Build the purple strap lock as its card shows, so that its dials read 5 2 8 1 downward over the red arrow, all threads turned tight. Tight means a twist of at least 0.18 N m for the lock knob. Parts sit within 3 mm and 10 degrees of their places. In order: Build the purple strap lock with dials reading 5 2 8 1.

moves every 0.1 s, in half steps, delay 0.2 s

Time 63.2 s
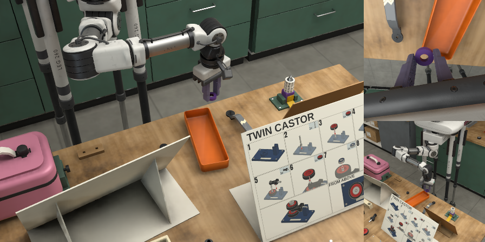C543 R522737531499600500424499435031e437678499

R634480544e628498546
R631482543e623500556
R630482542e619502567
R627484542e613508575
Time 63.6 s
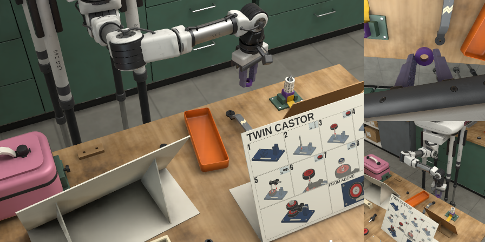C543 R554732542499600500424500435031e473676510

R618490537500500500500e603510581
R584504525
R547514512
R517512501
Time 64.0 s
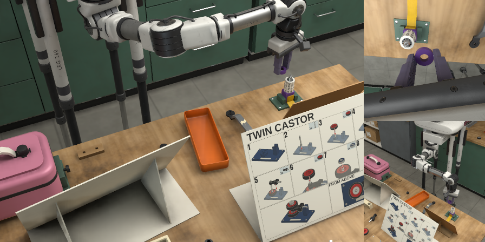C543 R580728551499600501424500435031e495678526

hold
R500502497
hold
hold
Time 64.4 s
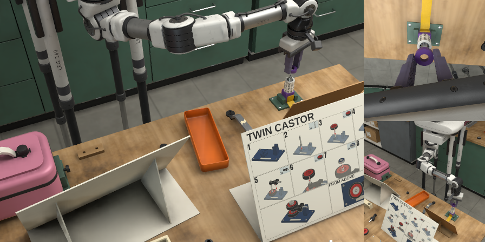C543 R583730552500600500424500435031e497679527

R500512497
R500526497
R500538497
R500542500
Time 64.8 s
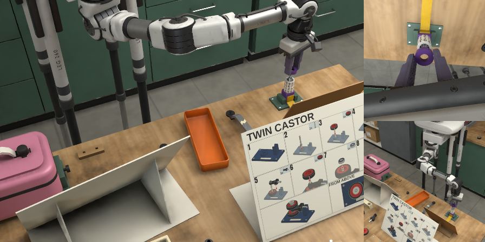C543 R584733552500600500424500435031e497681527

R500532500
R500520500
hold
hold
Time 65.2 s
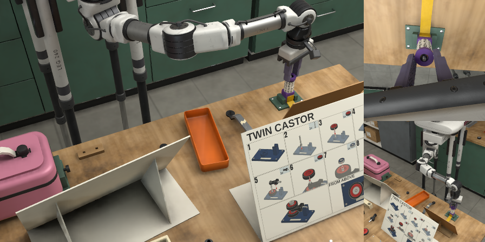C543 R583738552500600501424500434031e497684526

hold
R502506496499500498513
hold
hold
hold
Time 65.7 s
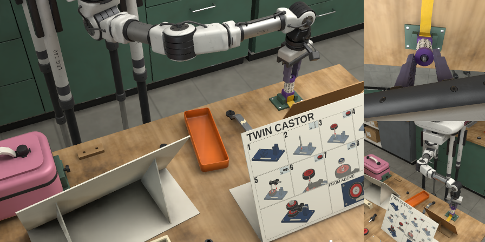C543 R583739552500600500424500435031e497684526

hold
hold
hold
hold
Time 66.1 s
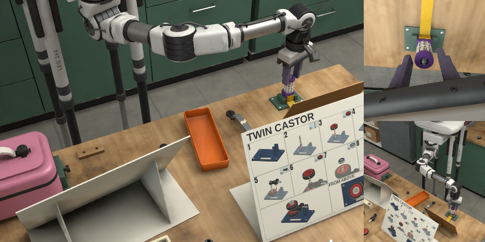C543 R584740551500600500424500435044e497685525

R496474498e498484501
R486450493500498500500e489470496
R452452475500494500500e456468467
R416474456500492500500e423478437
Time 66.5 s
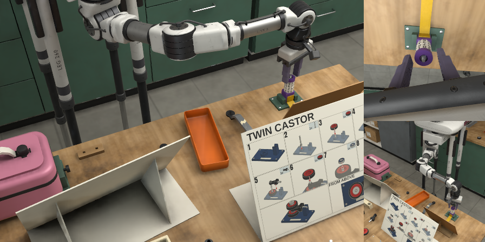C543 R582735551500600500425500434044e496681525

R394496443500492500500e400486425
R387508441501490502500e392494429
R384516441501490502500e388500435
R384518441500490500500e384504444
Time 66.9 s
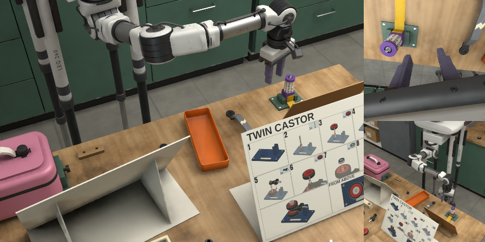C543 R562733540500600500429500429044e476678511

R384518441500492500500e382506453
R386516440501492502500e380508463
R386518440501490502500e377510473
R383520439501490502500e374512481
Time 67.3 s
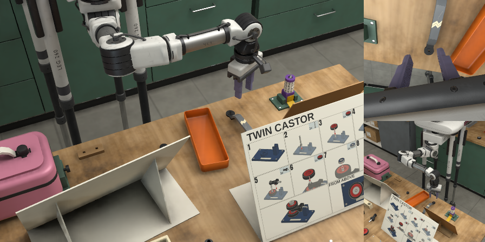C543 R540736529501600499434500425044e457678502

R384518441500490500500e373518490
R384518441500492500500e375516501
R384520441500492503500e377518510
R386520440500490503500e379520518
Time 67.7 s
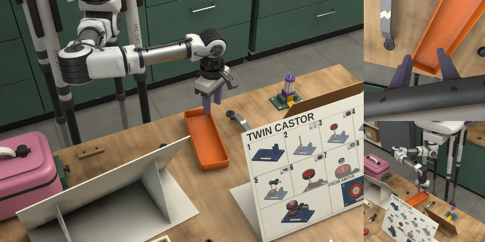C543 R512740515501600500440500420044e423682499

R388528443500490500500e381524527
R395540447500492500500e395528531
R421554459498492501500e424532525
R448562473500494503500e455536515
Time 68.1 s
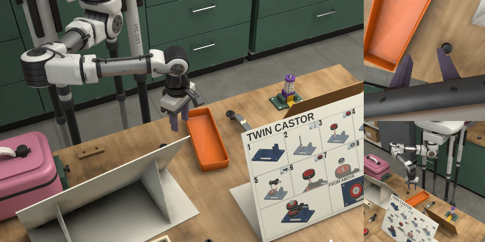C543 R488747503501600500445500416044e397687504

R474552485e481526506
R490534495500498500500e494512502
Re496506501
R500504500
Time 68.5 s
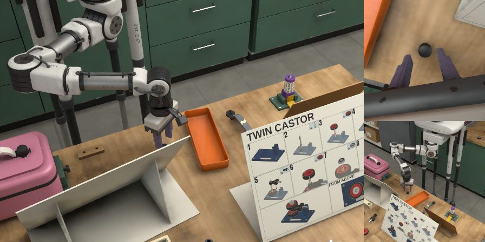C543 R481756499500600500448500415044e391693506

hold
hold
R500512500
R500524500
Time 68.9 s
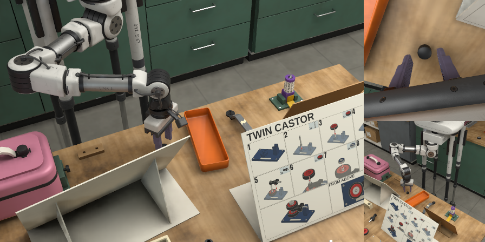C543 R481758499500600500448500414044e391694506

R500528500
R500522500500500500460
R500512500500500500460
R500504500500500500460
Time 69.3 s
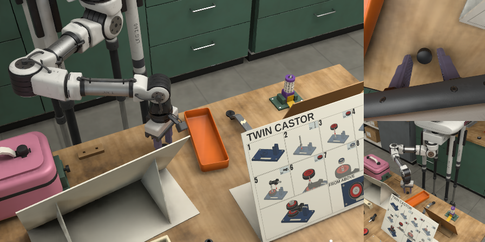C543 R481762499500600500448500414044e391696506

hold
R500500500500500500462
hold
hold
